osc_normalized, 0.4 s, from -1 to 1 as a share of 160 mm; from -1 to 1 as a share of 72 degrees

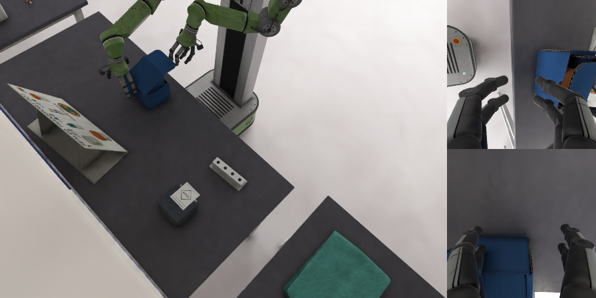R 625 -69 76, 7 6 -100, -1 -100 -6, 126, tips 18 -74 147, 18 74 147, -18 74 146, -18 -74 147. L 354 18 116, 45 -1 -89, 89 0 45, 45, tips 19 31 146, 18 -30 146, -18 -30 146, -18 29 147. Base. Camera 1060 875 1372, -38 -27 -89, -71 70 9

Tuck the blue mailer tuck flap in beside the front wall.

[0.002, -0.002, -0.001, 0.000, 0.000, 0.000, -1.00, 0.000, 0.000, 0.000, 0.000, 0.000, 0.000, 0.000, 0.000, 0.000, 0.000, 0.000, 0.000, -0.016, -0.005, 0.074, -0.005, 0.039, 0.001, 0.29, 0.000, 0.000, 0.000, 0.000, 0.000, 0.000, 0.000, 0.000, 0.000, 0.000, 0.000, 0.000, 0.000, 0.000, 0.000]
